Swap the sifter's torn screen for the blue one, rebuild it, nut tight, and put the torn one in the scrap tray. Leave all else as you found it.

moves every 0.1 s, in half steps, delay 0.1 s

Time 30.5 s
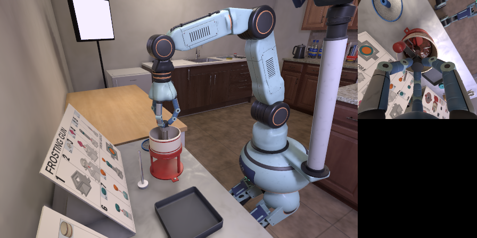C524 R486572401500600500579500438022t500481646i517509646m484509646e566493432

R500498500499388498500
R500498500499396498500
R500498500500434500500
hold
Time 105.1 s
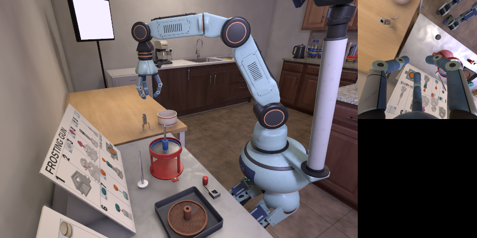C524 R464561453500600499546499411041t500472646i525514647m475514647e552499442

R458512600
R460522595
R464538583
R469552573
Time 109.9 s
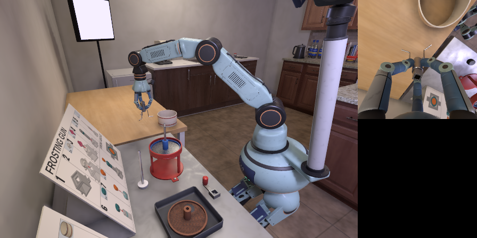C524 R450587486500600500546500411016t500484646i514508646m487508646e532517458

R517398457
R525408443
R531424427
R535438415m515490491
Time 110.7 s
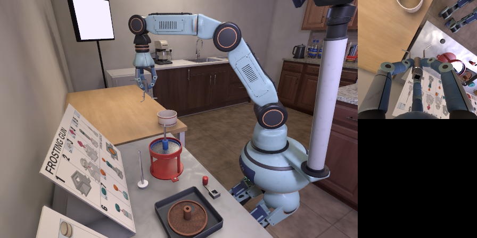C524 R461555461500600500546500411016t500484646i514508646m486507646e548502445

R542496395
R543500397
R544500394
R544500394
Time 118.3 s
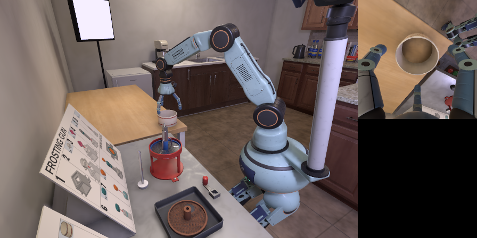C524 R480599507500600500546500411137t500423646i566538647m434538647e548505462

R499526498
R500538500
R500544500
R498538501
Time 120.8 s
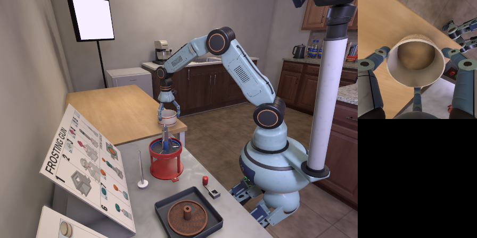C524 R480611506500600500546500411113t500432647i554531647m445531647e544508464

hold
R500490500m517490500
R500472500
R500448500
R502424499
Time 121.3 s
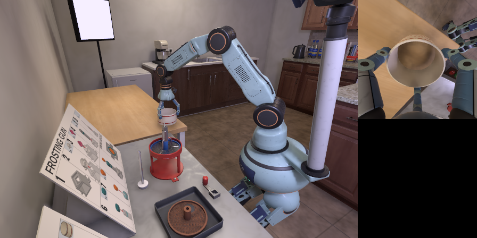C524 R480608507500600500546500411111t500433647i553531647m446531647e545507463

R501406497
R502396493
R502392482
R502394471
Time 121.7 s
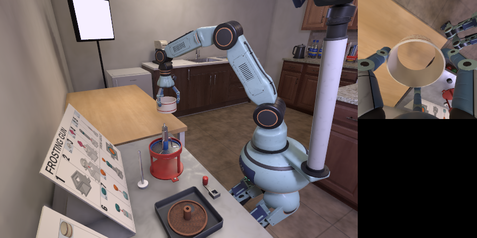C524 R480589506500600500546500411111t500433647i553531647m446531647e551502460

R502400456
R502408441
R503420426
R504436412
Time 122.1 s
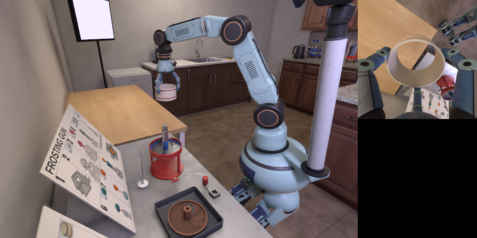C524 R481565495500600500546500411111t500433647i553531647m446531647e557498454

R504452402
R506466395
R506480390
R506490390
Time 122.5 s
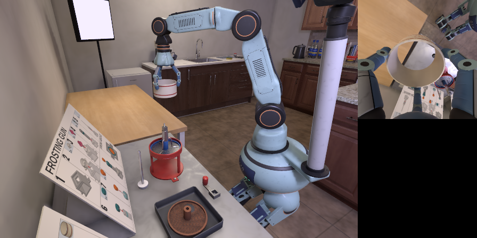C524 R482555473500600500546500411111t500433647i553531647m446531647e564494446

R505496388
R506500390
R505500388
R505500388
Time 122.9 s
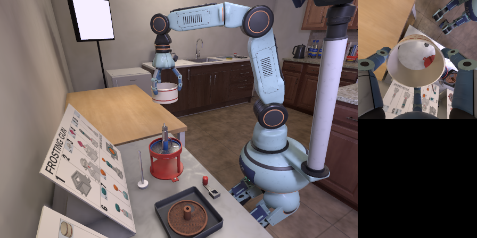C524 R484555449500600500546500411111t500433647i553531647m446531647e570491440

R505502386
R505502386
R505500388498500501500
R503502389
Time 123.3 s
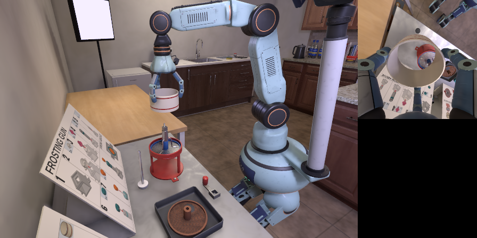C524 R485555425500600501546500411111t500433647i553531647m446531647e571491437

R504514397
R503532409
R501552433
R502568461
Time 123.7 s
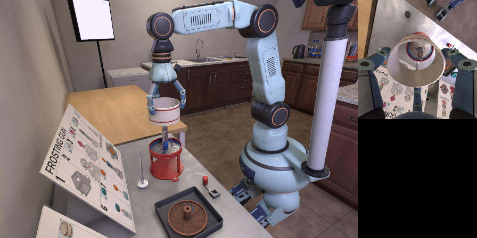C524 R486559404500600501546500411111t500433647i553531647m446531647e569492434

R500574485
R500574496
R500568500
R500556500
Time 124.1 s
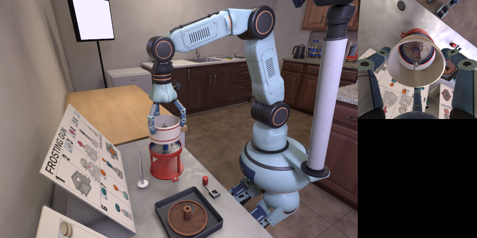C524 R487575400500600500546500411111t500433647i553531647m446531647e566493432

R500534500
R500516500
hold
hold
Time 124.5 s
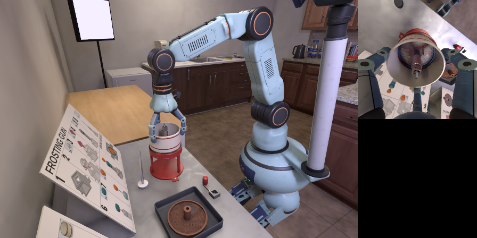C524 R487582400500600500546500411111t500433647i553531647m446531647e564494431

hold
R502500499
R502504499
R501508497
R499512498
R500514500
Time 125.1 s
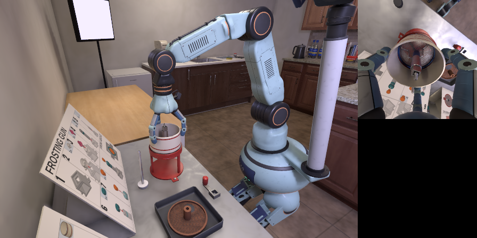C524 R487583400500600500546500411111t500433647i553531647m446531647e564494431

R501512502
R500506500
R500502500
hold
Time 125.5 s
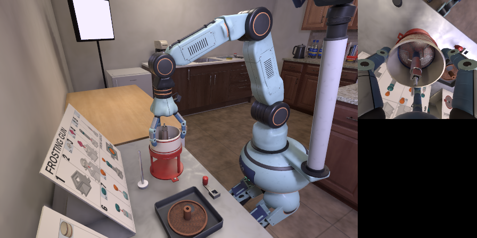C524 R487585400500600500546500411111t500433647i553531647m446531647e563494431

hold
Rt500507501i491495501m508495501
Rt500499500i500500501m500500501
Rt500498500i502501500m498501500
Rt500496500i503502500m497502500
Rt500491500i510506500m491505500
Rt500491500i512507500m489506500
Rt500495500i509505500
hold
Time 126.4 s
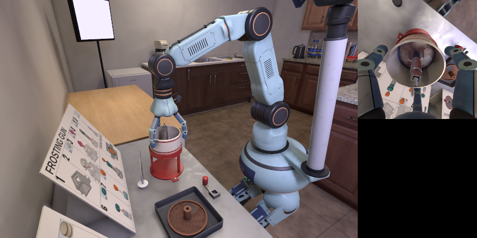C524 R487585400500600500546500411133t500423647i563537647m437537647e563494431

Rt500501500
Rt500501500
R500492500
R500478500
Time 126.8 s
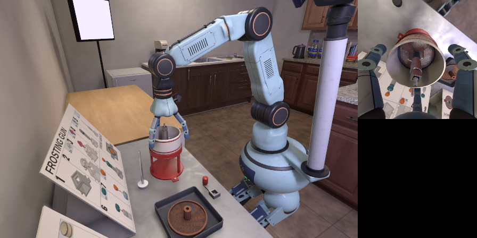C524 R487585400500600500546500411139t500422647i567539647m433539647e563494431

R500466500
R500464500
R500472500
hold
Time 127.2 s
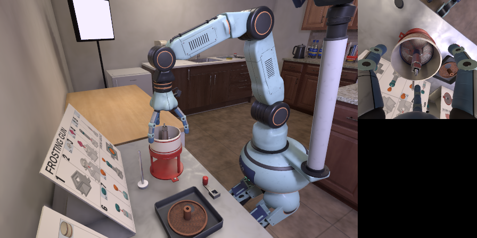C524 R487579400500600500546500411139t500423647i567539647m433539647e565494431

hold
R500500500
hold
R500494500t500512500i491495500m509495500
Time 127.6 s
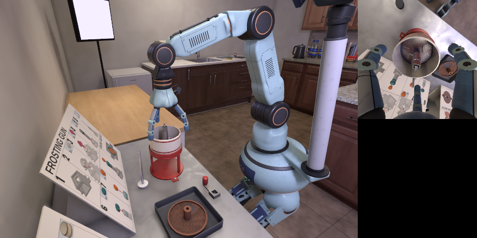C524 R487577400500600500546500411139t500423647i567539647m433539647e565494432

R500484500
R500470500i491495499m509495499
R500454500t500505499i492495499m508495499
R509444494500516500500t500504500i491495500m509495500
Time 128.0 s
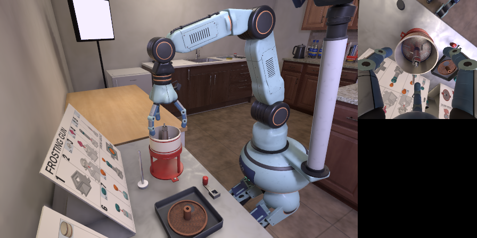C524 R487572400500600500546500411115t500435647i557533647m443533647e566493432

R525438482500544500500t500505500i490494500m510494500
R548452468500562500500t500506500i490494500m510494500
R570476455500568500500t500508500i490494500m510494500
R584498445500568500500t500508500i490494500m510494500
